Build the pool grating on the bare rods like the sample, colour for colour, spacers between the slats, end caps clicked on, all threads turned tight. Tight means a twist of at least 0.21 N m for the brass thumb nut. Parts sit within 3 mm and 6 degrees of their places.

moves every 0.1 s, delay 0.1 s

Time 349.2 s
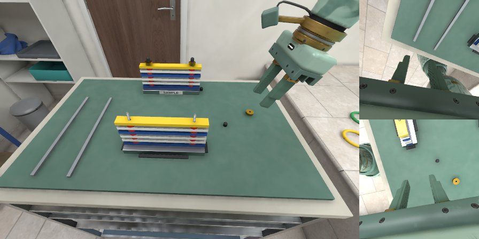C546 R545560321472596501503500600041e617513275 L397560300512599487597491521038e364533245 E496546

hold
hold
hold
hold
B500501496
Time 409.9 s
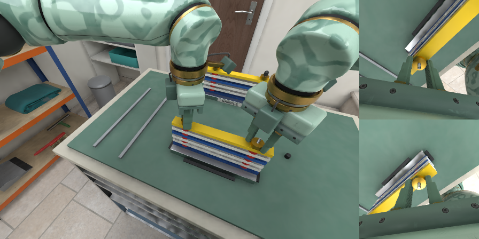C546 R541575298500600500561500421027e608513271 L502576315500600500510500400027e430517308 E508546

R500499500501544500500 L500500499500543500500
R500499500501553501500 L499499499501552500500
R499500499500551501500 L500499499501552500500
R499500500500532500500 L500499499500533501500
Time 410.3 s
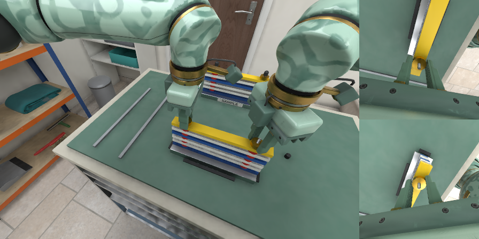C546 R541575298500600500501500400028e608516272 L502576315500600500449500414028e430514307 E508546

R500500500500511500500
L500499499500502500500
hold
R500500500501500500511 L500500499500500500511
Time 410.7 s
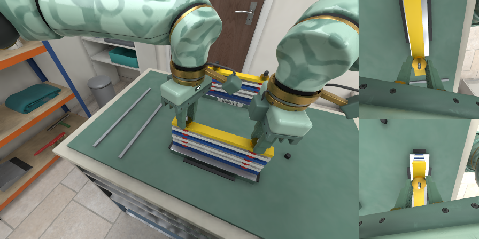C546 R541575298500600499482499402027e609516272 L502576315500600500433500426027e430514307 E508546

hold
hold
hold
R500498499 L499498500
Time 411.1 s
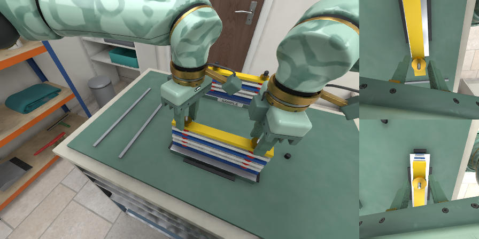C546 R541575298500600500482500402038e609516272 L502576315500600500433500426038e430514307 E508546

R500492499 L499493500
R500485499 L499486499
R499473499500498500500 L495477499500497499500
R502464500500496500496 L489472499500493498500
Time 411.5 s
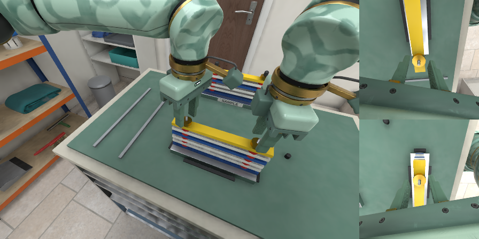C546 R541570298500600500483500402038e609514271 L502572315500600500433500425038e430512307 E508546

R516469504500491499500 L479479499500488498500
R532479507499485499500 L471488499500484497500
R544490510499483500500 L469493500500482497500
R551497513500483500500 L468494500500482497500
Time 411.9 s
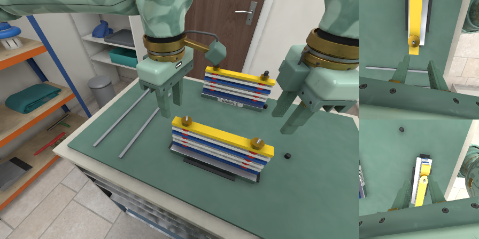C546 R553558301500600499503499400034e614509262 L490564315505600501453503412038e416509302 E508546

R553503513500483499500 L468494500500482497500
R549509511500482498500 L468494500500482496500
R540521510500481499500 L468494500500482496500
R529533507500481499500 L470494500500483497500
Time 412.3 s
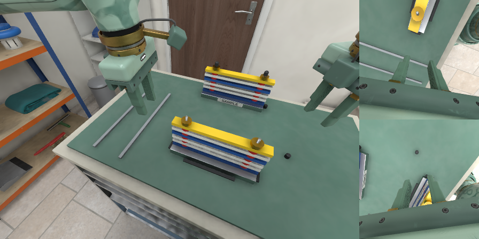C546 R574563307499600499530500404034e623514253 L476561315510599503479505402038e400512296 E508546

R517545504500482499500e509518496 L476495500499486498500
R507551501501483499500e506518500 L483496499499490499500
R502550500501485500500 L491498500500495500500
R500544500500487500500
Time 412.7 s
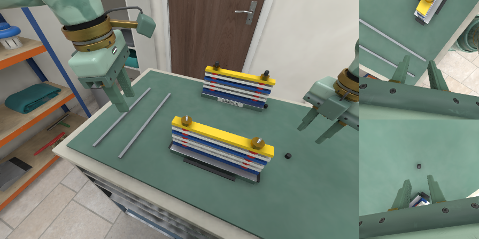C546 R579583308500600500553500415034e626522253 L468559315512599504495505400038e393513291 E508546

R500533500500492500500
R499519499
R499508499
hold
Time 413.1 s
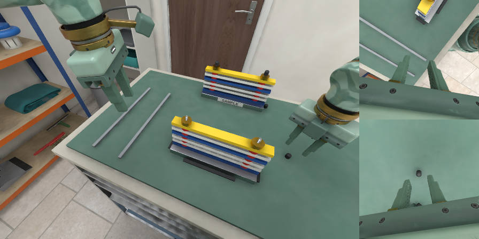C546 R579594308500600500559500419034e626526254 L468559315512599504495505400038e393513291 E508546

hold
hold
R500505500
R500511500500499500500
R500515500
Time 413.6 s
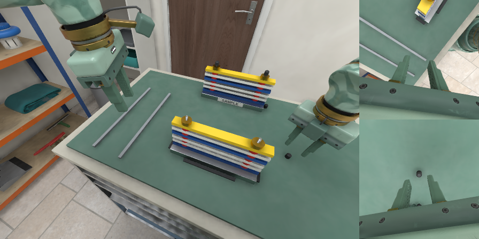C546 R579595308500600500559500419034e626527255 L468559315512599504495505400038e393513291 E508546

R500516500
R500515499
R500513499
R500509500
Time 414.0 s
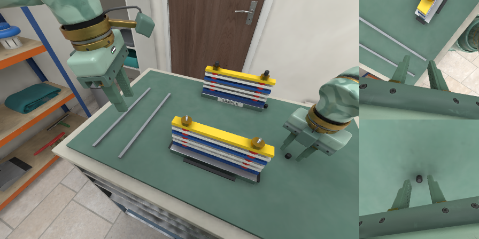C546 R579602308500600500560500420034e626530255 L468559315512599504495505400038e393513291 E508546

R500504500
R500501499
R500500499
hold
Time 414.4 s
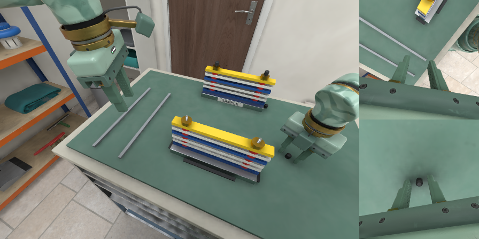C546 R579604308500600500560500420034e626531256 L468559315512599504495505400038e393513291 E508546

R500499500500500500466
hold
hold
hold
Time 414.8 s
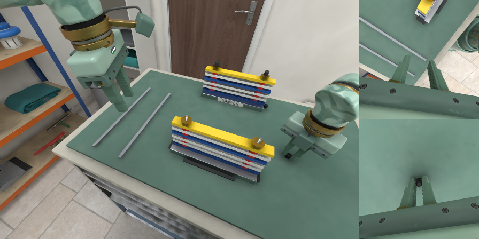C546 R579604308500600500560500420013e626531256 L468559315512599504495505400038e393513291 E508546

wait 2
R500494499
R500487499
R500478499500496500500
R500470500500490500500
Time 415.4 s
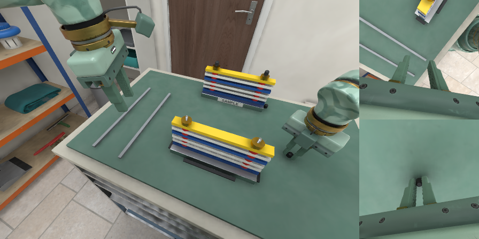C546 R579602308500600500560500420013e626530255 L468559315512599504495505400038e393513291 E508546

R499465500500486499500
R497466498500484499500e497479496
R493469496500483500500e496482498
R488473494500483500500e496487500
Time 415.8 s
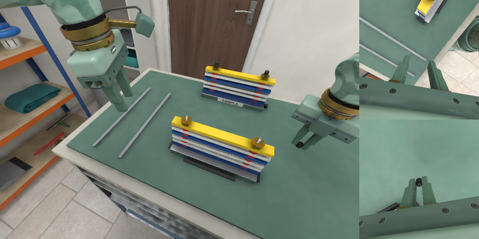C546 R578588308501600500574500433013e625523253 L468559315512599504495505400038e393513291 E508546

R481479491499483500500e495488503
R476482489499483500500
R472484487500483500500
R470485486500482500500
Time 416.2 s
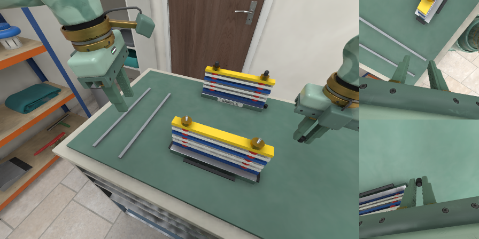C546 R569577304500600500590500457013e622516255 L468559315512599504495505400038e393513292 E508546

R471486486500482500500
R471485486500483500500
R470485486500483500500
R470486486499483500500
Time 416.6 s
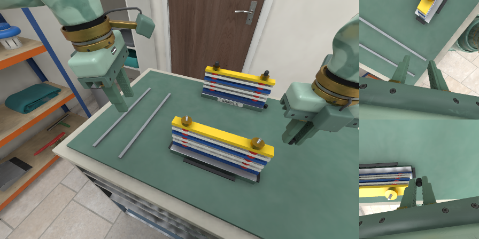C546 R558571298501600501598499480013e618512259 L468560315512599504495505400038e393513291 E508546

R471487486499483500500
R474488488500484501500
R482493491500489501500
R489499494500494501500
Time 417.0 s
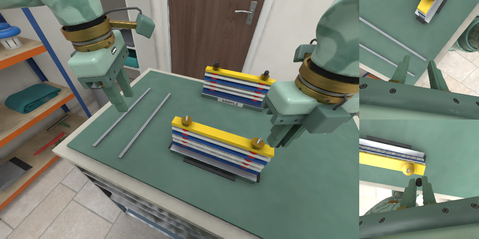C546 R545565293501600500600499506013e611507264 L468560315512599504495505400038e393513291 E508546

hold
hold
R500500500
hold
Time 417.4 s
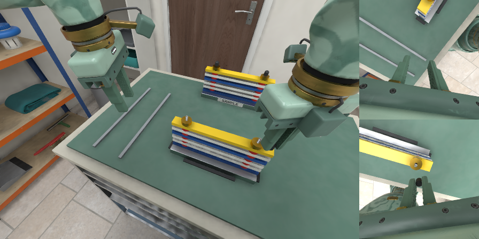C546 R542565291500600500599500511013e610507265 L468559315512599504495505400038e393513291 E508546

hold
R500500505
R499500510
R498500512
R498501513500500499500
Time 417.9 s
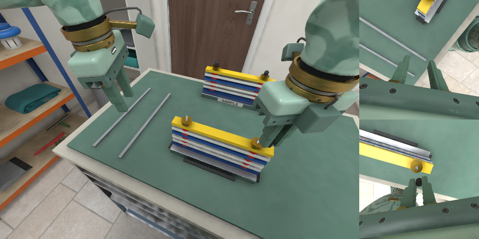C546 R542565293500600500599500511013e609507266 L468559315512599504495505400038e393513292 E508546

R499502510
R499502507
R499502503e498497500
R500503500e499499500
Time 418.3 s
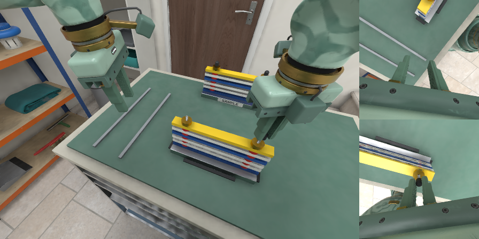C546 R541566298500600500599500511013e607507269 L468559315512599504495505400038e393513291 E508546

R500504500e501501500
R500504500
R500504499
R500504499
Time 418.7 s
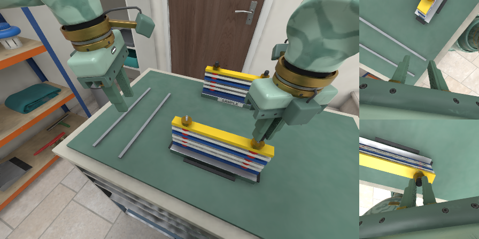C546 R541568298501600500599499511013e607507269 L468559315512599504495505400038e393513291 E508546

hold
hold
hold
R500503500
R500506499
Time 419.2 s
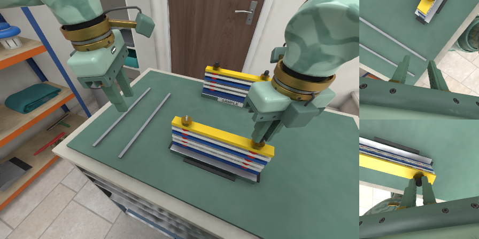C546 R541569298500600500599500511013e607507269 L468559315512599504495505400038e393513291 E508546

R500507499
R500509499
R500511499
R500510499
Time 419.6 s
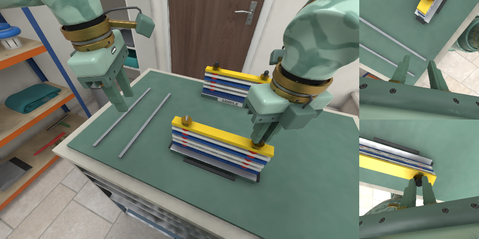C546 R541571299500600501599499511014e607508270 L468559315512599504495505400038e393513292 E508546

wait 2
R500504499
R500503499
R500500499
R500498499
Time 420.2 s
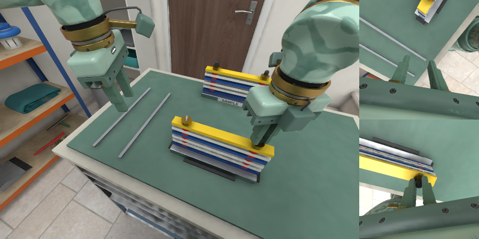C546 R541571298500600500599500511013e607509269 L468559315512599504495505400038e393513292 E508546

hold
hold
R500498499500500500517
hold
hold
